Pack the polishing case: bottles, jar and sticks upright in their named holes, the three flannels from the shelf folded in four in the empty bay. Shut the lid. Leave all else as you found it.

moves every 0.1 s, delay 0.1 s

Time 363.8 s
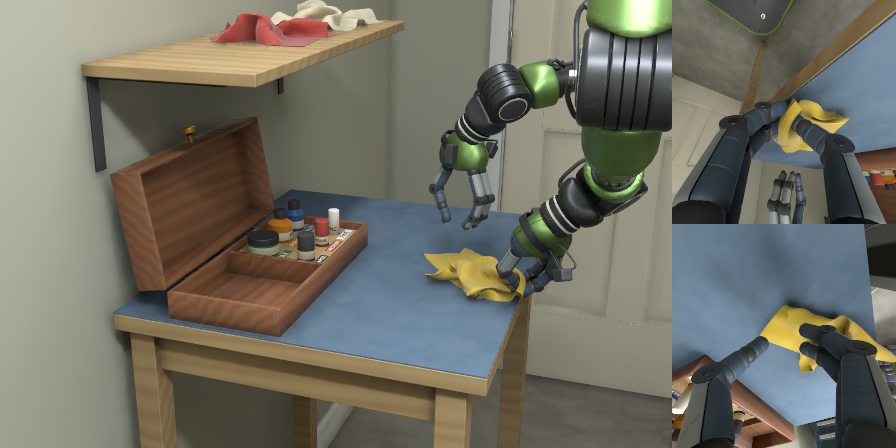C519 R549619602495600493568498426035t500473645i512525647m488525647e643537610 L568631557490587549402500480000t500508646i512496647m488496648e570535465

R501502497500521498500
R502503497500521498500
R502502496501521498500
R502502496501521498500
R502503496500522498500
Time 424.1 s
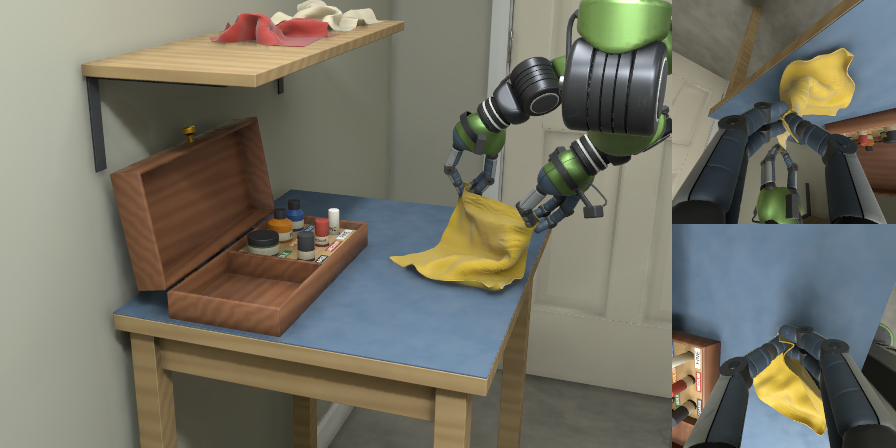C519 R553611619486594530598517491000t500498645i512503646m488507647e659531607 L576611575474582551409497459000t500507643i512496646m488497644e571539479

R478474489 L482485491
R472468486 L477482489
R469464483 L474480488
R468463482 L473479487
R469462482501500501500 L472478487
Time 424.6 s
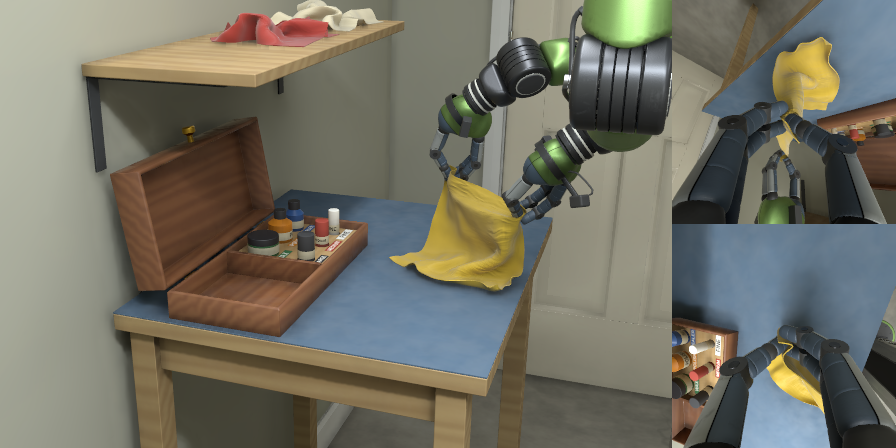C519 R544599614486594530598517491000t500498645i512503646m488506647e651534610 L567604571475582551409497459000t500507643i512496646m488497644e571537469

R470462482502500501500 L472479488
R473461482503502503500 L471481490502500501500
R475459481505503504500 L469484493503500501500
R477458481506504506500 L467488497505501501500
R479459481508505507500 L466493500506502501500
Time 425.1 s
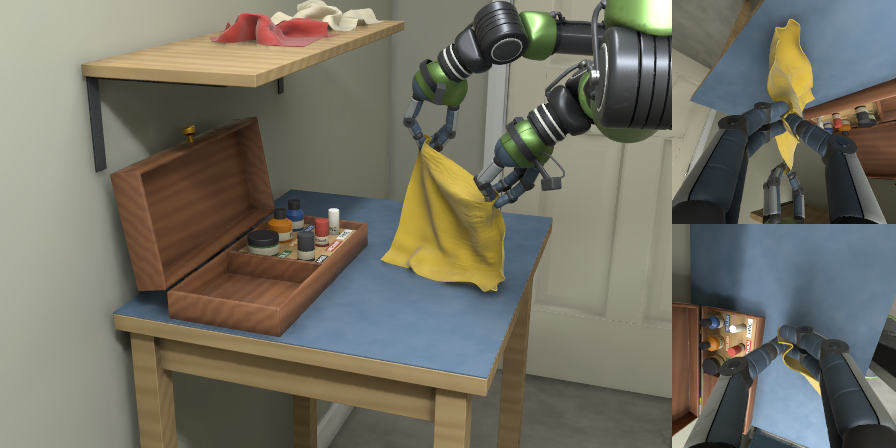C519 R531583606483592534597521490000t500498645i512503646m488506647e639538612 L554596567474581553409498459000t500507643i512496646m488497644e578533460

R481461482508505507500 L467496503507502501500
R484464483508505506500 L470499504506502502500
R487470486506504505500 L476499504506502502500
R490477489505504504500 L482500504
R494486494 L489500502503501501500
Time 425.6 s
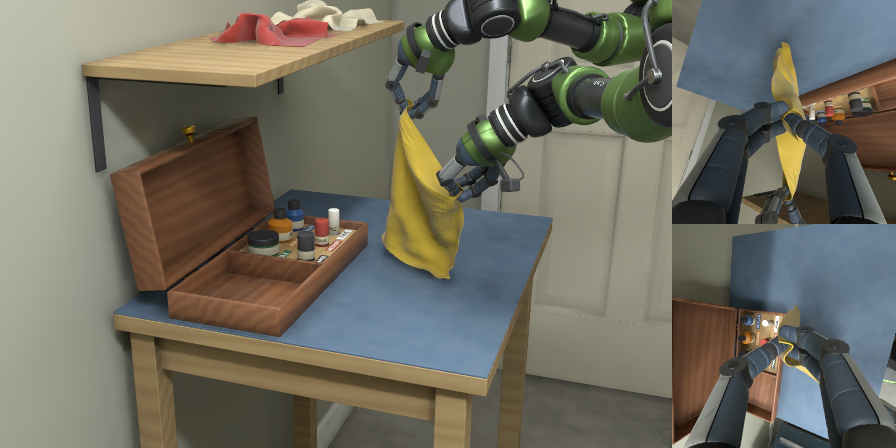C519 R524567599478586545594531486000t500498645i512504646m488506647e627541610 L541595568475576561407500462000t500507643i512496646m488497644e589533459

hold
hold
hold
hold
Lt500478487
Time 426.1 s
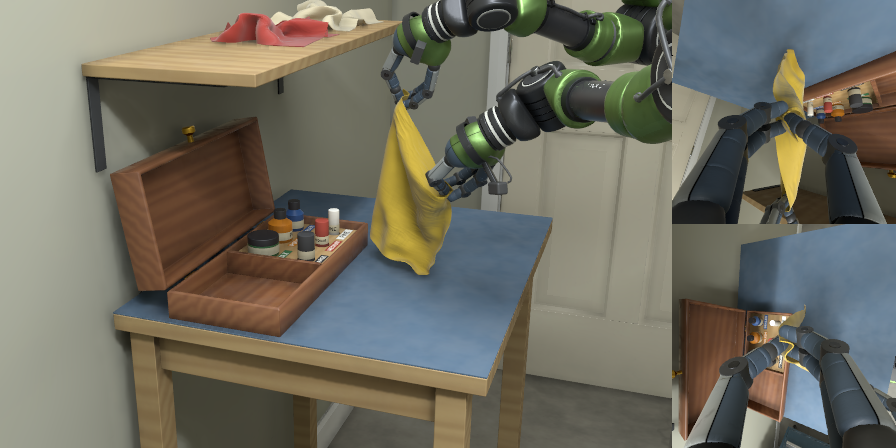C519 R522565598477585547593533485000t500498645i512504646m488506647e626541610 L539595568475574562407500463000t500507643i512496646m488497644e590533459

Lt500485492i500513492m500509495
Lt500502499i500496498m500493500
Lt500515502i500483500m500482502
Lt500519503i500481501m500480503
Lt500516503i500484501m500484502
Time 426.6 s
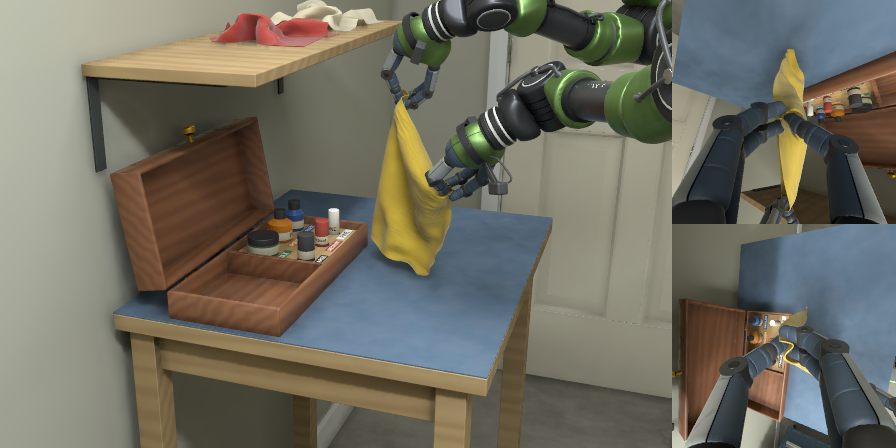C519 R522565598477585547593533485000t500498645i512504646m488506647e626541610 L539595568475574562407500463010t500514644i512487646m488487645e590533459

Lt500507501i500493501m500493501
Lt500501500m500498500
hold
Li500501500
hold
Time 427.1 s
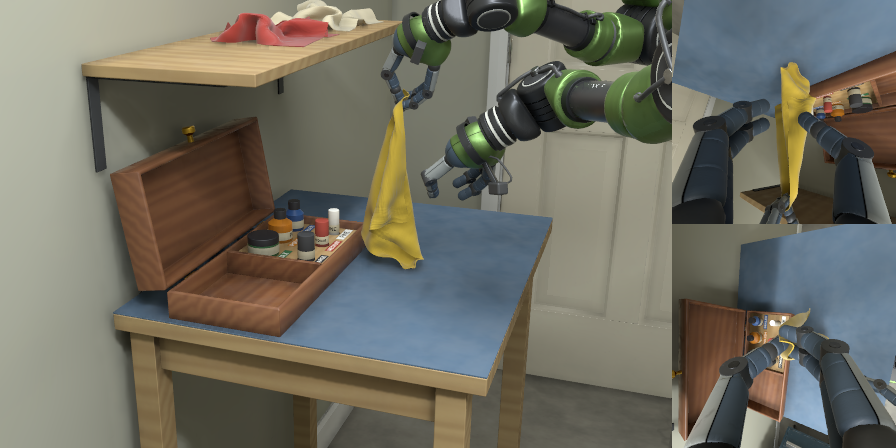C519 R522565598477585547593533485000t500498645i512504646m488506647e626541610 L539595568475574562407500463031t500524645i512476647m488477647e590533459

hold
L503498495
L507498488
L510500480501500500500
L511503475502500501500
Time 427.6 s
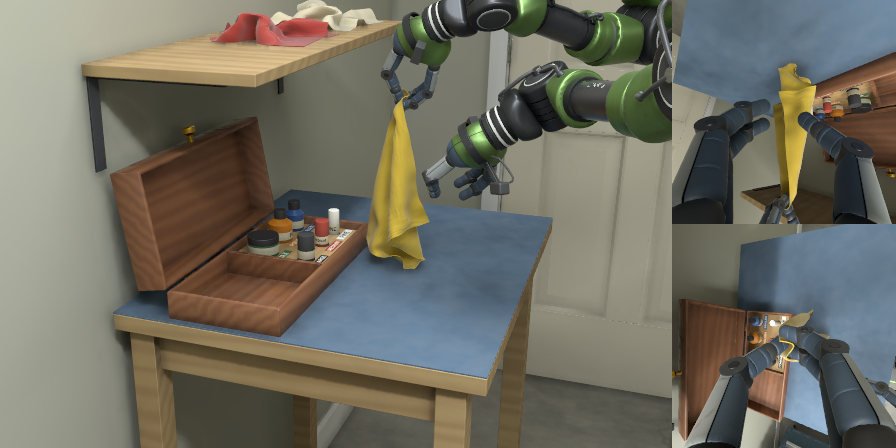C519 R522565598477585547593533485000t500498645i512504646m488506647e626541610 L540595566475574562407500463030t500524645i512477647m488477647e590531456

L511510473504500502500
L509516474506500502500
L507520478507500502500
L504521482507500502500
L503519487506500503500
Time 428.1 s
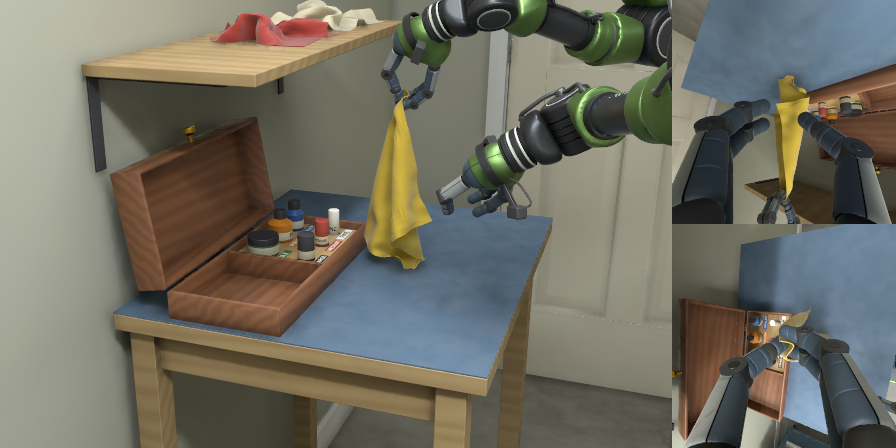C519 R522565598477585547593533485000t500498645i512504646m488506647e626541610 L544600556473569567407500462030t500524645i512477647m488477647e589526447

L502515490505500502500
L501509494
hold
hold
hold
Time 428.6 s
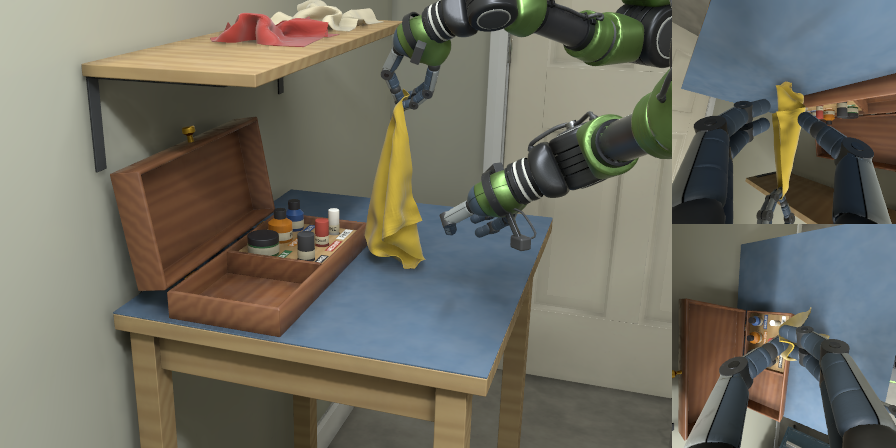C519 R522565598477585547593533485000t500498645i512504646m488506647e626541610 L544605552472564571407501462030t500524645i512477647m488477647e589525446

hold
hold
hold
L501500502
hold
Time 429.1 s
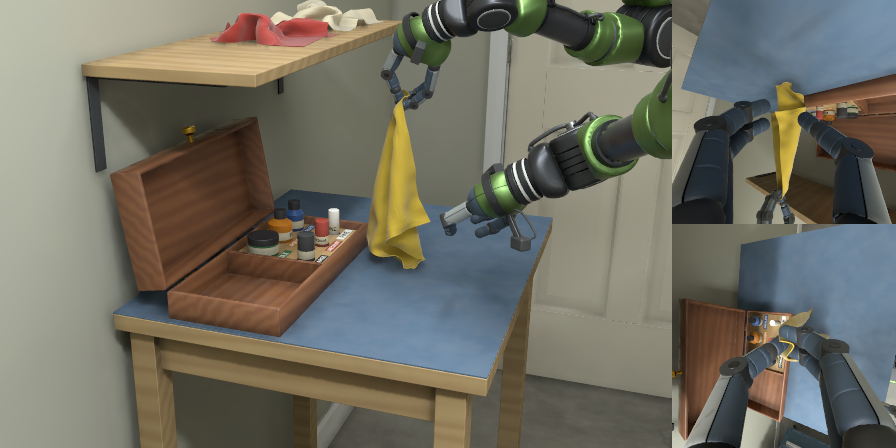C519 R522565598477585547593533485000t500498645i512504646m488506647e626541610 L544605552472564571407501462030t500524645i512477647m488477647e589525446

hold
hold
hold
hold
hold
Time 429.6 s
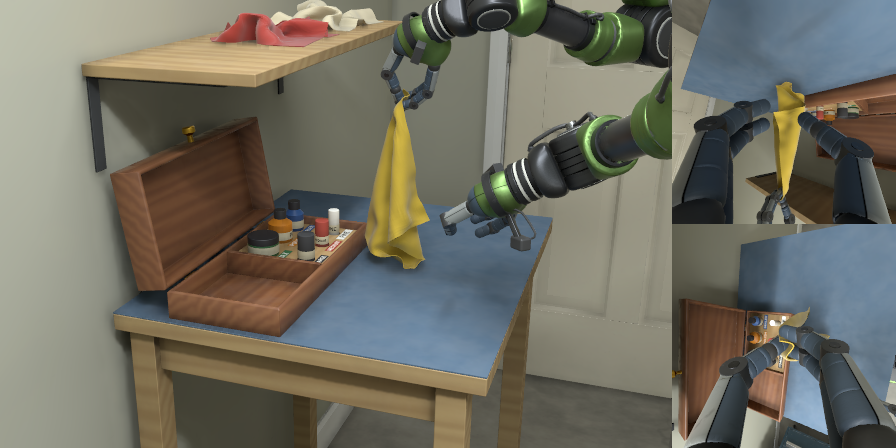C519 R522565598477585547593533485000t500498645i512504646m488506647e626541610 L544605553472564571407501462030t500524645i512477647m488477647e589526446

L500499500
hold
hold
L501500500
hold
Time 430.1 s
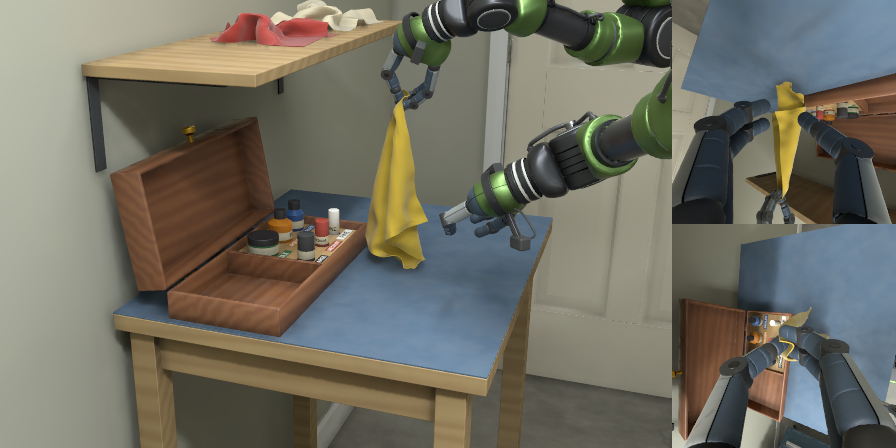C519 R522565598477585547593533485000t500498645i512504646m488506647e626541610 L544605552472564571407501462030t500524645i512477647m488477647e589525446

hold
hold
hold
hold
hold
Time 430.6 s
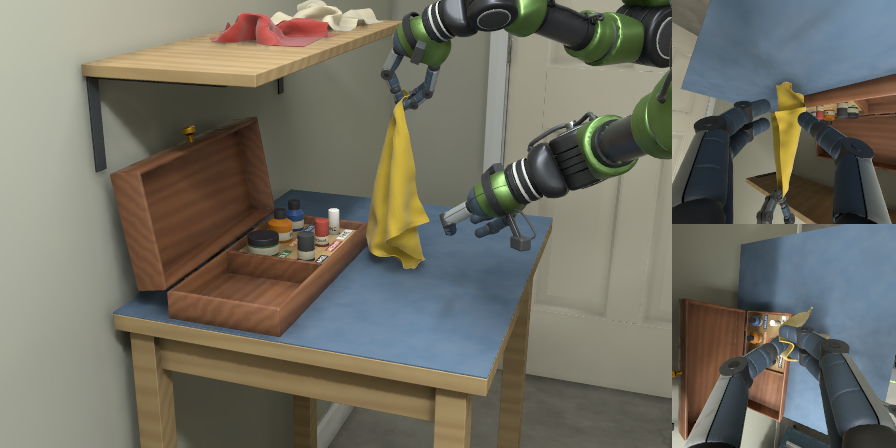C519 R522565598477585547593533485000t500498645i512504646m488506647e626541610 L544605552472564571407501462030t500524645i512477647m488477647e589525446

hold
hold
hold
hold
R501499500500503501500 L501500504500497501500
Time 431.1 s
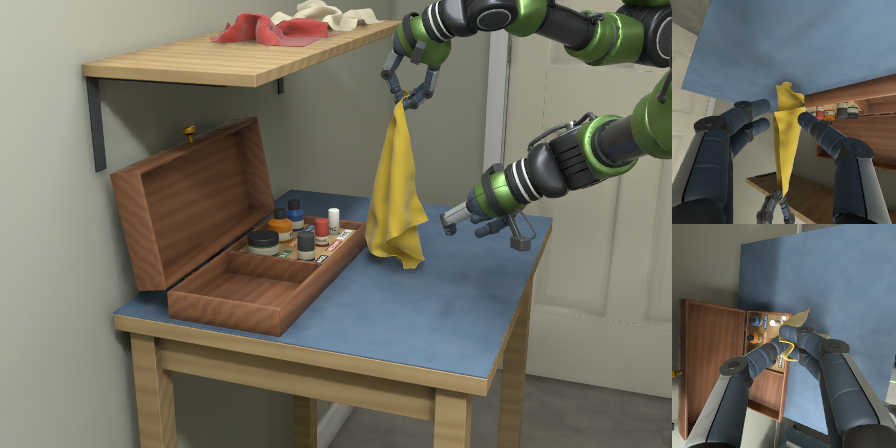C519 R522565598477585547593533485000t500498645i512504646m488506647e626541610 L544605552472564571407501462030t500524645i512477647m488477647e589525446

R500499500500506501500 L501501509500493501500
R500499500500511500500 L502501514500489500500
R499499501500513500500 L502502517500485500500
R499499500500515500500 L502502519500484500500
R500499500500515500500 L502503520500483500500
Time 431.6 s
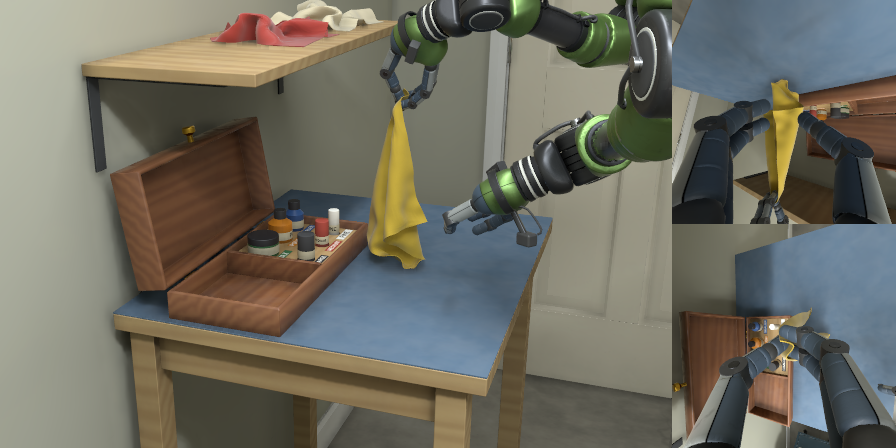C519 R522564598484585550590533472000t500498645i512504646m488506647e620542607 L544606558460564566415500448030t500524645i512477647m488477647e578531454

R500498500500516500500 L503502520500483500500
R501499500500516500500 L503502519499483500500
R501498500500516500500 L503502519499483500500
R500498500500516500500t500527482 L503502519500483500500
R500498500500516500500 L503502520500483500500
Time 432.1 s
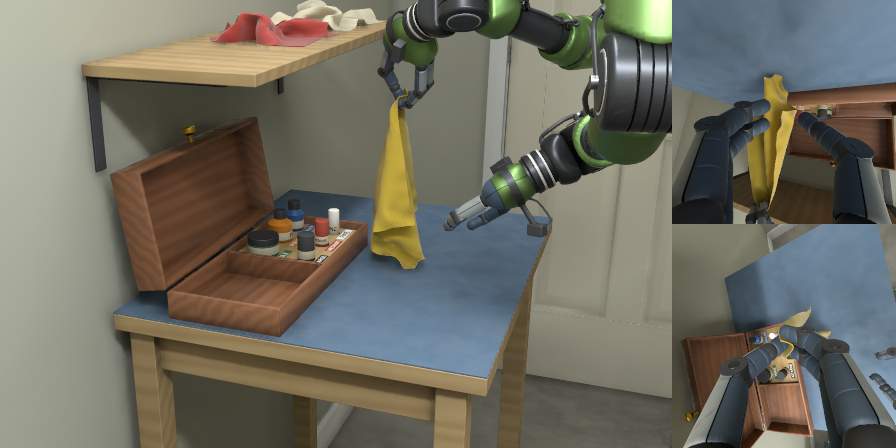C519 R522564598496585552581533451000t500498645i512504646m488505647e612542602 L545607566445564553431500428030t500524645i512477647m488477646e576537470

R500499500500515500500 L503502520500483500500
R500499500501515500500 L502502520500483500500
R500499501500515500500 L502502519500483500500
R500498500500515500500 L502502518499484500500
R501498500500514500500 L502502517499486500500
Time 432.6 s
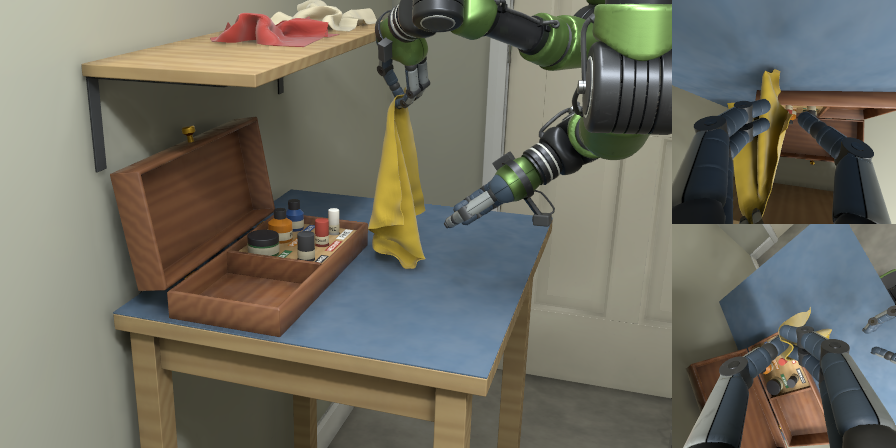C519 R522564598508585552568533434000t500498645i512504646m488505647e604541598 L545608574433564538451500413030t500524645i512477647m488477646e579541489

R501499500500511500500 L502502514500488499500
R500499500500508500500 L501501510500491500500
R501499500500505500500 L501500506500494500500
hold
hold
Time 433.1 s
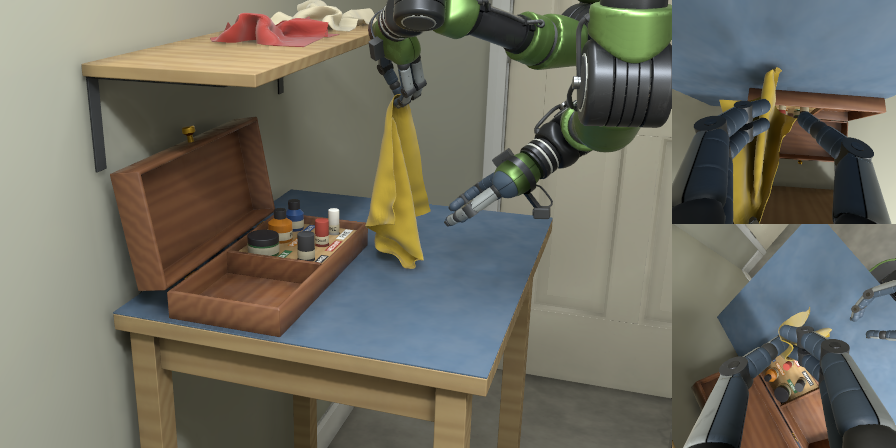C519 R522564598514585550560533427000t500498645i512504646m488505647e600540596 L545609578429564529463500407030t500524645i512477647m488477647e580542499

hold
hold
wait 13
L496500497500505500500i500501500
L489500495501509501500t500494498i500505498m500504499
L481500491501515502500t500497500i500503500m500503500
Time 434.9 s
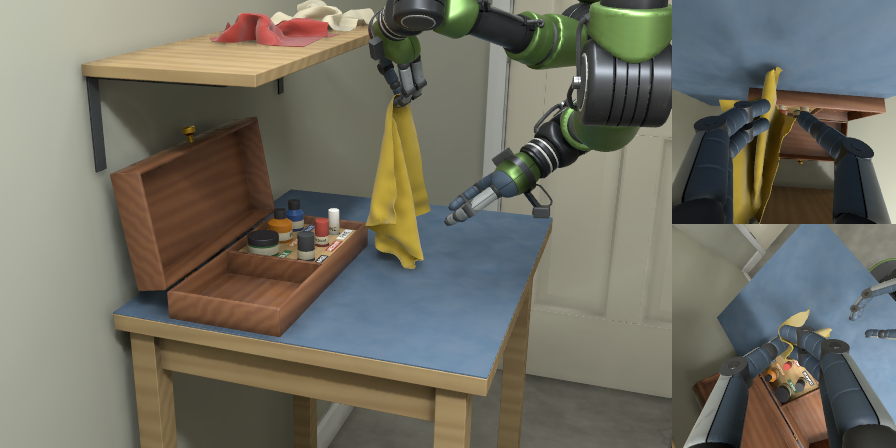C519 R522563598514585550560533427000t500498645i512504646m488505647e600540596 L544609577430564531460500408030t500524645i512477647m488477646e580542496

L477500489502518502500t500494499i500505499m500505499
L474500488502520502500t500501501i500500501m500501501
L474499488502521502500t500501501
L473499489502522503500
L474499490502522503500
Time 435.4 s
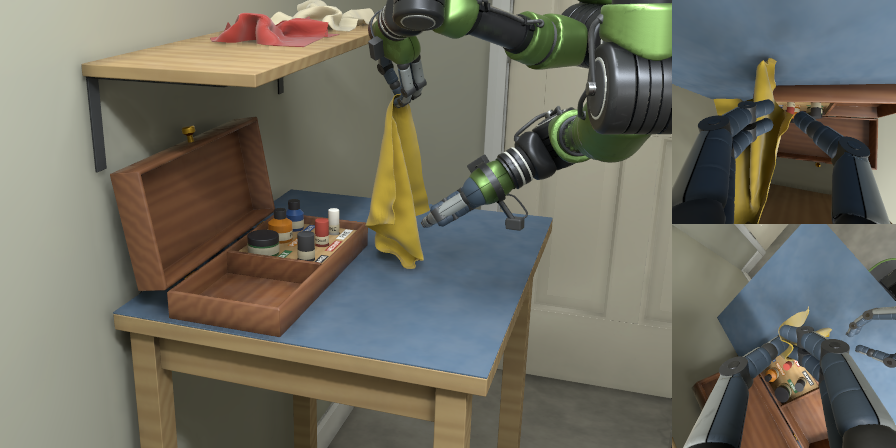C519 R522563598514585550560533427000t500498645i512504646m488505647e600540596 L533609574439562550437501423023t500521645i512480647m488480647e581540479

L476500495502522503500
L478500502502521502500
L481501513501520501500
L484501521501518501500
L486501526500514501500
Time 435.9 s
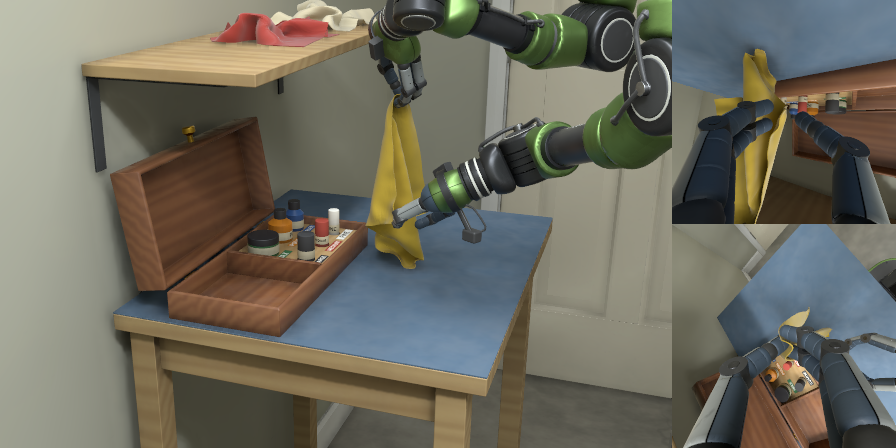C519 R522563598514585550560533427000t500498645i512504646m488505647e600540596 L523609574457559568416501446024t500521646i512480647m488480647e590538475

L488500526500509501500
L491500523500505500500
L494499518
L497499511
L499499505
